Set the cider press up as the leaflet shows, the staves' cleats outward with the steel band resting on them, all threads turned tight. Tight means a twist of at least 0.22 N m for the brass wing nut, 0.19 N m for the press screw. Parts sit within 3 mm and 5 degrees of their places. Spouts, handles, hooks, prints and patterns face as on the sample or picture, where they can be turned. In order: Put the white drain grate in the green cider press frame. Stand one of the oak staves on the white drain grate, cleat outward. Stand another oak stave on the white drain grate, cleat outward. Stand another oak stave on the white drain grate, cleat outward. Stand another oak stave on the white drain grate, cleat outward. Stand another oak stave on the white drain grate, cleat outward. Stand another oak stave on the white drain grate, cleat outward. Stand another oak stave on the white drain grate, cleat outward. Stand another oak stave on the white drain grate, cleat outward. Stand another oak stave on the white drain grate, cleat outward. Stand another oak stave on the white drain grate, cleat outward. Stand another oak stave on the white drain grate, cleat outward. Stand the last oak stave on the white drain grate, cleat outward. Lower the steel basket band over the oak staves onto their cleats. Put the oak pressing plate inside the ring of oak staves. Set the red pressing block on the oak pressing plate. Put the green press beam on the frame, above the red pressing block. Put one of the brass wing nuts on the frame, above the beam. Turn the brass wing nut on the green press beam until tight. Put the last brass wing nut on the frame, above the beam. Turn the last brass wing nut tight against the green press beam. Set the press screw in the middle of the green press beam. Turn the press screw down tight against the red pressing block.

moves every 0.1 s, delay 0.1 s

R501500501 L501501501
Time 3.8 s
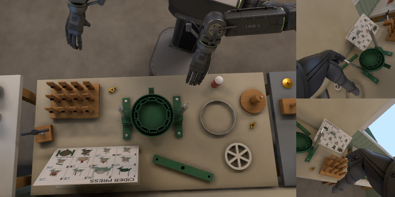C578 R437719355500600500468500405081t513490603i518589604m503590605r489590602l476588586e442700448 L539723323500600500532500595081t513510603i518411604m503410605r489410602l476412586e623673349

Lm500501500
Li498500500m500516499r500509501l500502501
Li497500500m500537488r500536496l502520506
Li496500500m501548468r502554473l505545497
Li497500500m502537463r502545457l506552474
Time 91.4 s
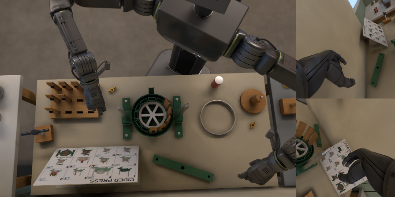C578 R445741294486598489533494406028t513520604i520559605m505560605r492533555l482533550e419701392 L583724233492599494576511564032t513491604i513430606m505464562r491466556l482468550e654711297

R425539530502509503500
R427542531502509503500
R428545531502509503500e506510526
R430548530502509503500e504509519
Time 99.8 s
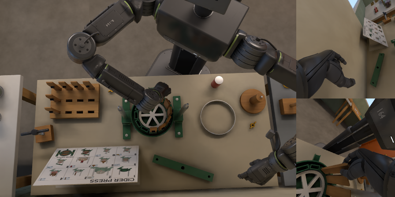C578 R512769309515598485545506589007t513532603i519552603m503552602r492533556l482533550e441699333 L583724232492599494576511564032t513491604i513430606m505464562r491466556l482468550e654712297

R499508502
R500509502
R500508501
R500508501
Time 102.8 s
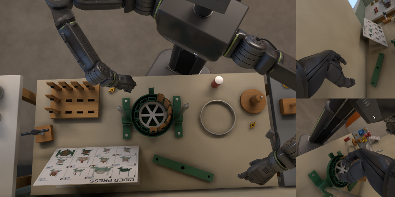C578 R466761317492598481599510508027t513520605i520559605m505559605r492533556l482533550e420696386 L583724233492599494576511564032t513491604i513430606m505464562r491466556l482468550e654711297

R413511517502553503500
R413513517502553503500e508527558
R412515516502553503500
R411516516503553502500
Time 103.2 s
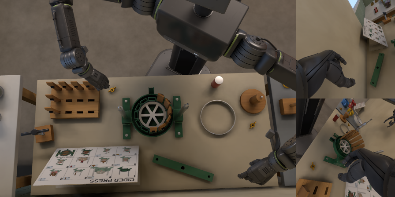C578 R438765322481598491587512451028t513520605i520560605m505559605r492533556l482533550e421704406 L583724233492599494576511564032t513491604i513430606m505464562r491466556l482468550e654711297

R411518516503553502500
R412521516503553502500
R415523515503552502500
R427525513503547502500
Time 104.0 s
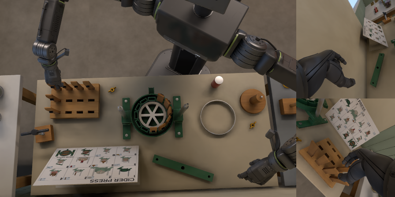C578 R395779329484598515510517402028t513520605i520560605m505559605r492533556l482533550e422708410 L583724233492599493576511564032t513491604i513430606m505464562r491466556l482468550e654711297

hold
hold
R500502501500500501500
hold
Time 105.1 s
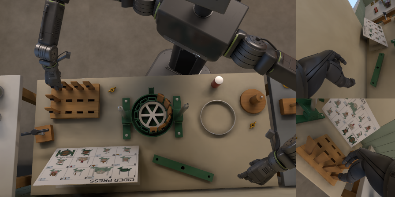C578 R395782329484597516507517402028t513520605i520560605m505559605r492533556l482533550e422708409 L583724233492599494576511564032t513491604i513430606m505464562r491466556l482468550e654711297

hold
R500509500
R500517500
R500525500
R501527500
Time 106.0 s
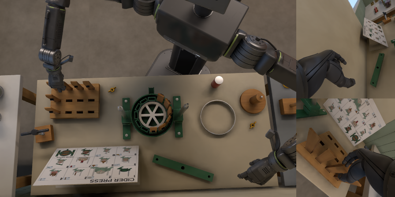C578 R395793329484597516507518402028t513520605i520560605m505559605r492533556l482533550e421710404 L583724233492599493576511564032t513491604i513430606m505464562r491466556l482468550e654711297

hold
hold
hold
Rt499504500i498498500m499498500
Rt501510498i499495499m499495498
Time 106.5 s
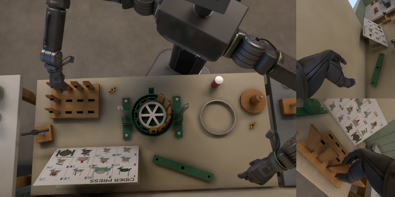C578 R395794329484597516507517402027t513520605i520559605m505559605r492533556l482533550e421711404 L583724233492599494576511564032t513491604i513430606m505464562r491466556l482468550e654711297

Rt501510498
Rt501510498i500495499m499495498
Rt501508498i500495499m499495498
Rt501507498
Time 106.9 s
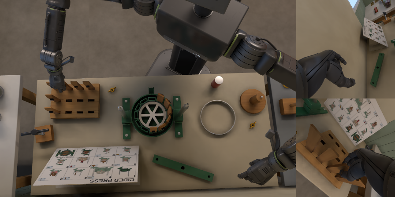C578 R395794329484597516507517402010t514531603i519554604m504553603r492533556l482533550e421711404 L583724233492599494576511564032t513491604i513430606m505464562r491466556l482468550e654711297

Rt501508498i499495499m500496498
Rt500508498m500496498
Rt500509497
Rt500510496
hold
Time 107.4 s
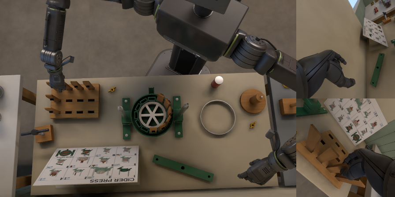C578 R395794329484597516507517402008t514533603i518553604m503552602r492533556l482533550e421711404 L583724233492599494576511564032t513491604i513430606m505464562r491466556l482468550e654711297

Ri500495498
hold
hold
R500489500
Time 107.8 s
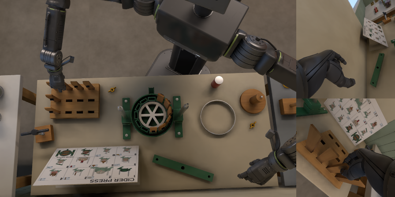C578 R395794329484597516507517402007t514533603i519553604m503552602r492533556l482533550e421711404 L583724233492599494576511564032t513491604i513430606m505464562r491466556l482468550e654711297

R500475500500499500500
R500461501500495500500
R501451501500488500500
R503439500500476500500
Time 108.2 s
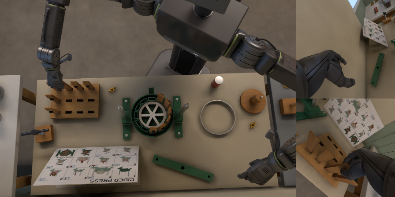C578 R395784329483597515512517402007t514533603i519553604m503552602r492533556l482533550e422709408 L583724233492599494576510564032t513491604i513430606m505464562r491466556l482468550e654711297

R505428499500465500500
R509420498500456500500
R514417495500451500500
R522420490500449500500
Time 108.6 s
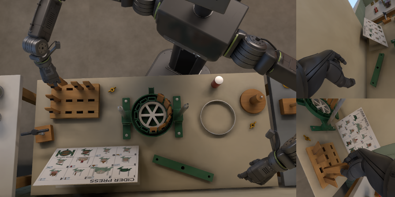C578 R397760328477597507551518416007t514533602i519553604m503552602r492533556l482533550e422706410 L583724233492599493576511564032t513491604i513430606m505464562r491466556l482468550e654711297

R530428485500449499500e494476472
R540445479500452499500e495468468
R549462476500454499500e498460467
R561480475500454500500e500462467
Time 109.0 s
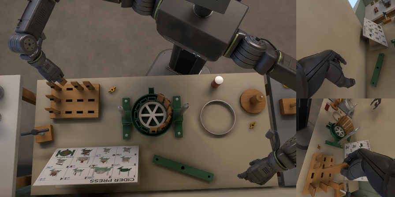C578 R408740321477597494588517455007t514533602i519553604m503552602r492533556l482533550e421698401 L583724233492599493576510564032t513491604i513430606m505464562r491466556l482468550e654711297

R571492477500452500500e502465467
R579503481501450500500e502474464
R583509485501449499500e502480462
R584514489501448499500e503485457
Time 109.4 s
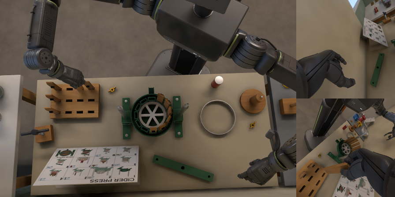C578 R432739314483597483598519507007t514533602i519553604m503552602r492533556l482533550e422688390 L583724233492599493576510564032t513491604i513430606m505464562r491466556l482468550e654711297

R585517492500449499500e504489455
R585520495500449499500e507490449
R586521496500449499500e511489443
R585523497500449498500e519484435
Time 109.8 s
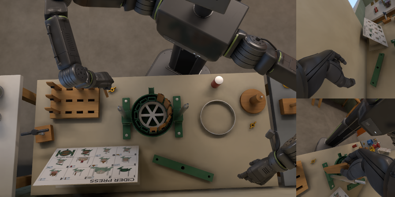C578 R459744312494597477579519559007t514533602i519553604m503552602r492533556l482533550e424684374 L583724233492599493576510564032t513491604i513430606m505464562r491466556l482468550e654711297

R585525498500449498500e526485430
R583528499500449498500e533491425
R581532499500449499500e544492422
R571536499500451499500e548500425
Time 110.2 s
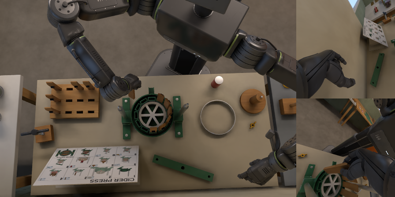C578 R486752311508597478534518592007t514533602i519553604m503552602r492533556l482533550e434680351 L583724232492599494576510564032t513491604i513430606m505464562r491466556l482468550e654711297

R559539500500456499500e546507435
R539539501500467499500e534515453
R521535502500479499500e521517470
R508525502e509513485
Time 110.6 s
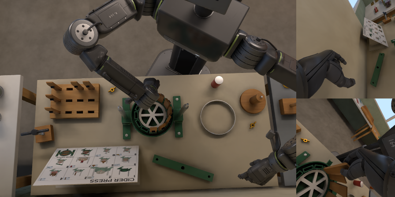C578 R502764311516597484495517598007t514533602i519553604m503552602r492533556l482533550e447683333 L583725232492599494576510564032t513491604i513430606m505464562r491466556l482468550e654711297

Re503507494
R501505501499499499500
hold
hold
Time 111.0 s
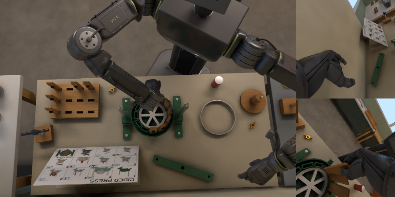C578 R503767311517597484491518598007t514533602i519553604m503552602r492533556l482533550e447685332 L583724232492599494576511564032t513491604i513430606m505464562r491466556l482468550e654711297

hold
hold
hold
R499501502
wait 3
R500501502501500500500
R500501501504500500500
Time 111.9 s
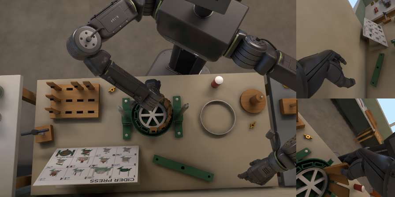C578 R502767311518597484492517598007t514533602i519553604m503552602r492533556l482533550e447685332 L583724232492599494576511564032t513491604i513430606m505464562r491466556l482468550e654711297

R500501501506499501500
R500502501506499501500
R500504501
R500506501
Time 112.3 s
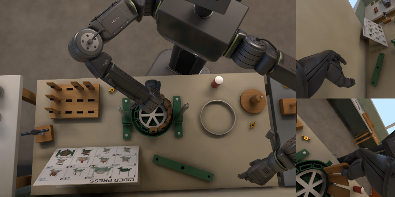C578 R502768311517598490491511599007t514533602i519553604m503552602r492533556l482533550e448687330 L583724232492599494576511564032t513491604i513430606m505464562r491466556l482468550e654711297

R500507502
R500508502
R500508502
R499508501
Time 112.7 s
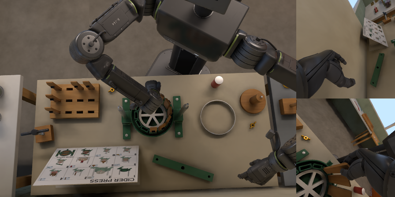C578 R502770312517598491490511599007t514533602i519553604m503552602r492533556l482533550e449689330 L583724232492599494576511564032t513491604i513430606m505464562r491466556l482468550e654711297

R499508501e500502499
R499508501e502501498
R500508501
R500508501
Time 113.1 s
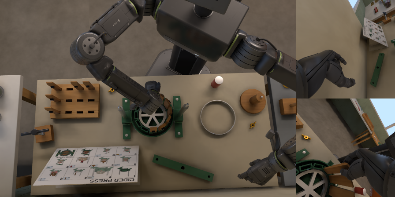C578 R502773311517598491490511599007t514533602i519553604m503552602r492533556l482533550e449689329 L583724232492599494576511564032t513491604i513430606m505464562r491466556l482468550e654711297

R500508501
R500509502
R500509502
R500508502
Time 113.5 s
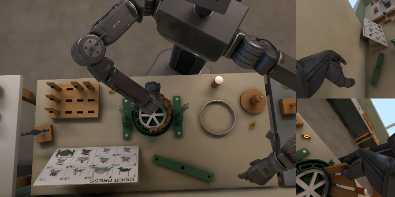C578 R502775312517598491491511599007t514533602i519553604m503552602r492533556l482533550e449691328 L583724232492599494576511564032t513491604i513430606m505464562r491466556l482468550e654711297

R500508501
R500507501
hold
hold
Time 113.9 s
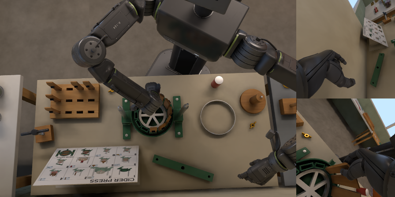C578 R502777311517598491491511599007t514533602i519553604m503552602r492533556l482533550e449693328 L583724232492599494576511564032t513491604i513430606m505464562r491466556l482468550e654711297

hold
Rt500505498i500497499m500498499
R499499501t501500500i500500501m500499500
R499489501t500499500i500501500m500501500
R499476501500501499500t500499500i500502500m500502500e498483507
R498466501500505499500t500498500i500502500m500503500
